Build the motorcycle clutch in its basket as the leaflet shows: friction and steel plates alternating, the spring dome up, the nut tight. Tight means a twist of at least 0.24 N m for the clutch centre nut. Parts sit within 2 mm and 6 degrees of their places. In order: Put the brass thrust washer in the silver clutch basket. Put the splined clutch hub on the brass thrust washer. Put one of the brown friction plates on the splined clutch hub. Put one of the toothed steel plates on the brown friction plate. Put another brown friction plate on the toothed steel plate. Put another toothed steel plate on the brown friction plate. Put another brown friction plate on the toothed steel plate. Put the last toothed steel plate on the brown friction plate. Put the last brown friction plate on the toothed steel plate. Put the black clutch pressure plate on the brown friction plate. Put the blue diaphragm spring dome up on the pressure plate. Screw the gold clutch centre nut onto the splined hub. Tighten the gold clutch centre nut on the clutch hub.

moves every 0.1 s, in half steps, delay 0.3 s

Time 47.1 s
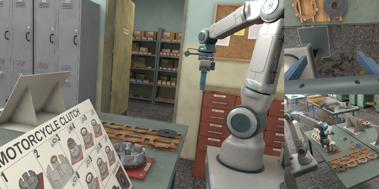C509 R574533529500600499522501598110e608454452

hold
R500496500
R500482500e500484500
R500466500e500466500
R500454500e500458500
R500450500e501458499
R500452500e500458500
R500458500e500458500
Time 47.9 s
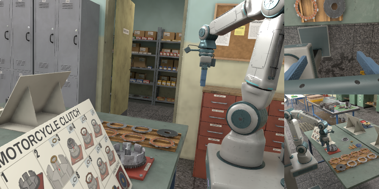C509 R574526529500600499522501598110e608448452

R500462500e500458500
R500460500e500458500
R500460500e500458500
R500470500e497458503
R500486500e497474503
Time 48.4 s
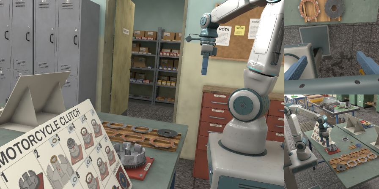C509 R574514529500600499522501598110e608437452

hold
hold
hold
hold
hold
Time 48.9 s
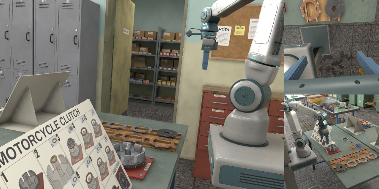C509 R574510529500600499522501598110e608431452

B501500506
B504500518
B507500534
R497500500 B509500547
B511501558
R499500499 B513501566
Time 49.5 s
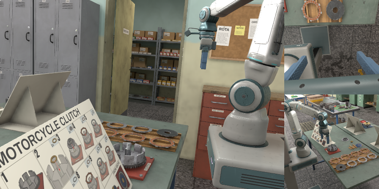C509 R567510527500600499516501599110e607431452

B514501571
B515501573
B514501572
B513501567
B512501559
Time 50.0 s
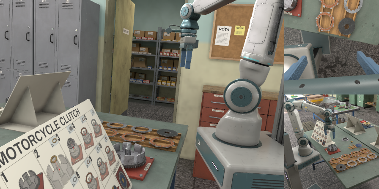C509 R542510514500600499490501599110e600431452

B510501549
B507500537
B505500522
hold
R501500501
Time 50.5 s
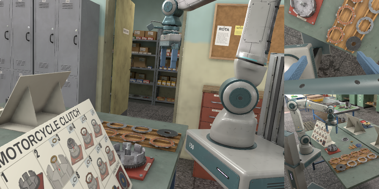C509 R526510500500600499471501596110e595431450

hold
hold
hold
R493504498500498500460
R461522496500490500460
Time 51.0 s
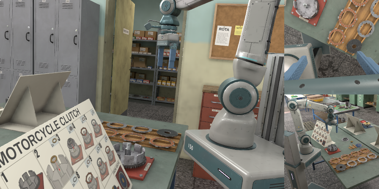C509 R526510500500600499471501596110e594431450

R424544492500482500461
R410562492500476500500
R415570492500476500500
R421574492500476500500
R421576492501476501500
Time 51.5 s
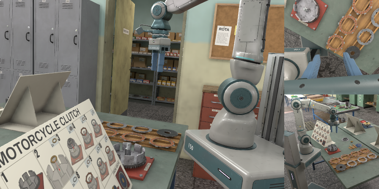C509 R510521499501600499457501590051e580430453

R421578492501476501500
R424578492500476503500
R424580492500476503500
R424580492501476501500
R425578491500476500500
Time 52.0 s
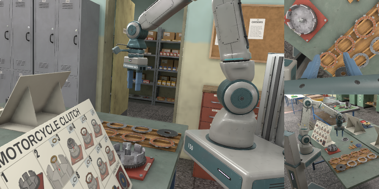C509 R491539497501600499440501580051e553435456

R425578491499476501500
R425580494500476503500
R425580494501476501500
R424578492501476501500
R421576492500476503500
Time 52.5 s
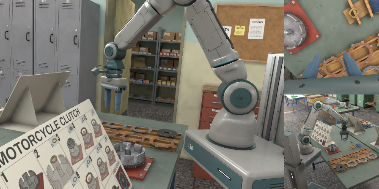C509 R471561494501600499423501564051e529447460

R421576492500476503500
R422572493499478501500
R431558494499480501500
R445542494501484501500
R469520496501492501500
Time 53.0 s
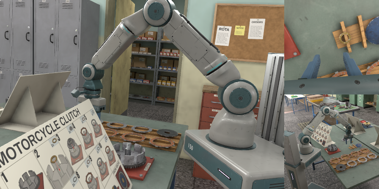C509 R449582492501600500411501546051e509466465

hold
hold
R501500501
R499504501
R497524506
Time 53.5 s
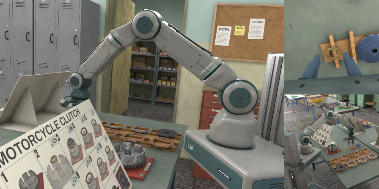C509 R442587491500600500408500539051e504473466

R497542508
R498538507
R499522501
R500508500
R500504500
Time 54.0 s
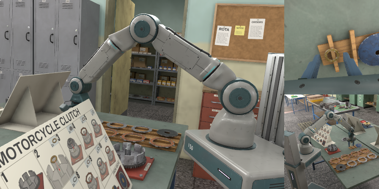C509 R441595493501600500408501539051e501478467

hold
R500500500501500501460
R500500500501500501460
R500500500500500500464
hold
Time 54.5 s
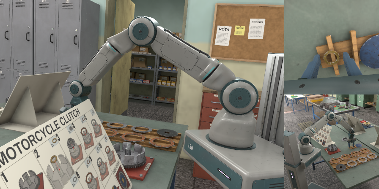C509 R441596493500600500408500539035e501478467

hold
hold
R500474500
R506446497
R529436484500506500500e530446477
R552442468500512500500e539434466
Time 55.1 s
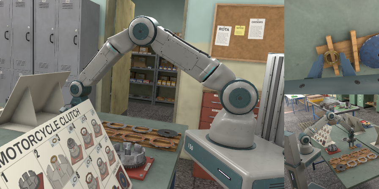C509 R441595493500600500408500539035e502477467

R565452458500512500500e546432465
R573460456499514499500
R576468456499514499500
R578472454500514497500
R579478453500514497500
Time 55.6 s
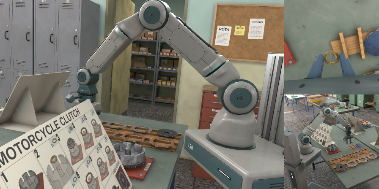C509 R453580486499600500411499546035e513460459

R579482453500514500500
R579488453500514500500
R581492451499514499500
R581498451499512499500
R576506453500512500500
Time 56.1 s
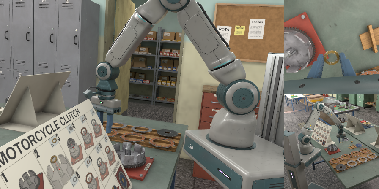C509 R475574473499600500419499558035e528447452

R565512461501512499500
R549516470500510497500
R526510484
hold
hold
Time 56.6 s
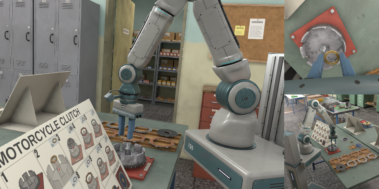C509 R496576460500600500427500568035e537441446

R500500500
R500502500
R497504497
R495506494
R493506493
R496506493
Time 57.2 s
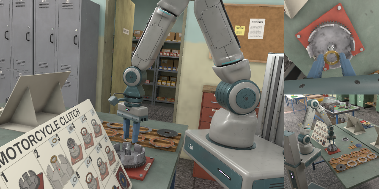C509 R496577459500600500427500568035e537441446

R496508496
R499510499
R500510500
R500512500
R500512500
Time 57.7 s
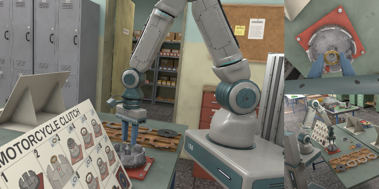C509 R495579458500600500427500568035e534443446

R500510500
R500510500
R500512500
R500512500
R500510500
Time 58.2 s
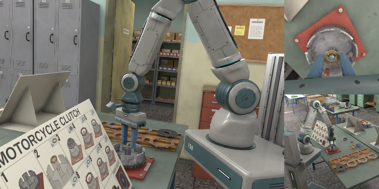C509 R495581458500600500427500568035e532444446

R500510500
R500512500
R500512500
R500510500
R500510500
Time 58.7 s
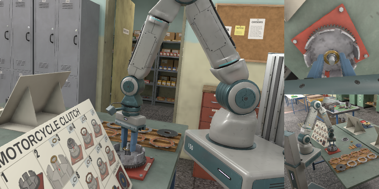C509 R495585458500600500427500568035e529446447

R500512500
R500512500
R500510500
R500510500
R500512500
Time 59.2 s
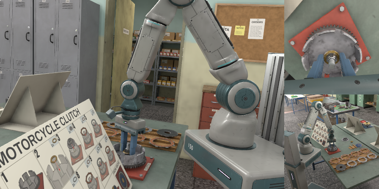C509 R495588458500600500427500568035e526448448

R500512500
R500508500
R500504500
hold
hold
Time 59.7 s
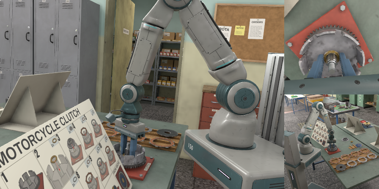C509 R495591458500600500427500568035e523450448

R500500500499500501510
hold
hold
hold
R500490500
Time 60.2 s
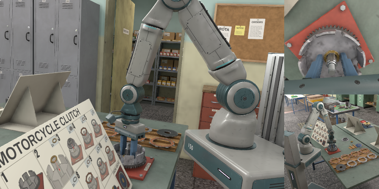C509 R495591458500600499427500568045e523450449

R500464500
R501440501
R501432501e560462474
R487440510501502499540e546474479
R452458531501508499540
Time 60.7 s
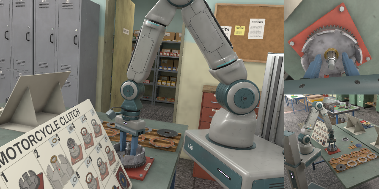C509 R495584458500600499427500568045e530446448

R422476549500514500540
R404490544500514500518
R399496527500514500500
R396500512500514500500
R395504503500514500500
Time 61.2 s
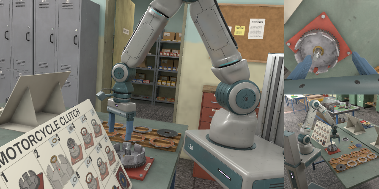C509 R478574467500600500434500575099e530446447

R397510493501514501500
R396514483501514501500
R399516474499514501500
R401518467499514501500
R405520460500514503500
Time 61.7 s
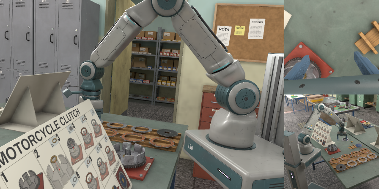C509 R449576465501600500444500583099e514459445

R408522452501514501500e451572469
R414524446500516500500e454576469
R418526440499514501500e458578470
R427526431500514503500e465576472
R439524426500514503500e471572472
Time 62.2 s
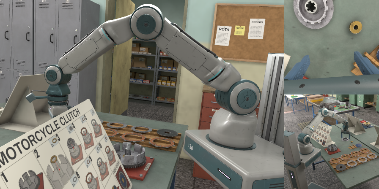C509 R424581453501600500457500590099e500478438

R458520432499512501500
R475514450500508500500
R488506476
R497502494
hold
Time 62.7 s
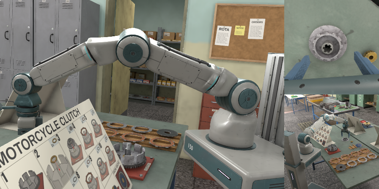C509 R411586437500600500466500594099e493496431

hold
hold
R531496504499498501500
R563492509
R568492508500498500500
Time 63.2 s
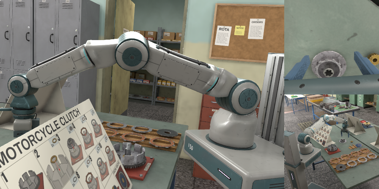C509 R411587436500600500466500594099e493496431

R552500506501498499500
R525506504501498499500
R510502502
hold
hold
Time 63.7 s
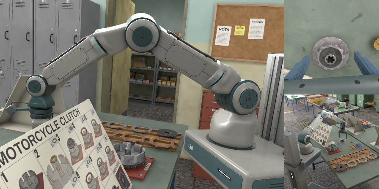C509 R425586438500600500464500593099e499482429

hold
R504502502
R507504502500498500500
R510506502
R510506502500498500500
R510506502
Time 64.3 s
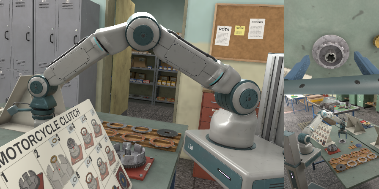C509 R426587438500600500463500593099e499482429

R510506502500498500500
R508506500
R504508499
R501510499
R500512500
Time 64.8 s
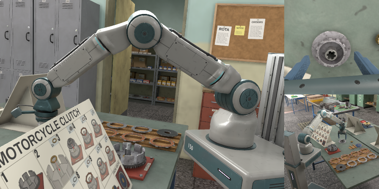C509 R428588439500600500462500593099e500480429

R499512501
R500512500
R500510500
R500510500
R500510500
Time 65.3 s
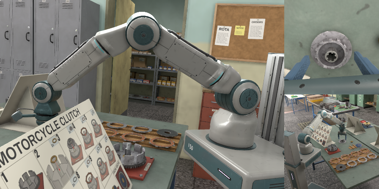C509 R428592438500600500462500592099e499482429

R500512500
R501512501
R500512500
R500510500
R500506500
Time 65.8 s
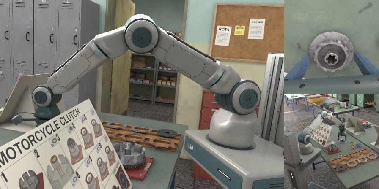C509 R428595439500600500462500592099e498484429

hold
hold
R500500500500500500460
R500500500500500500460
R500500500500500500460
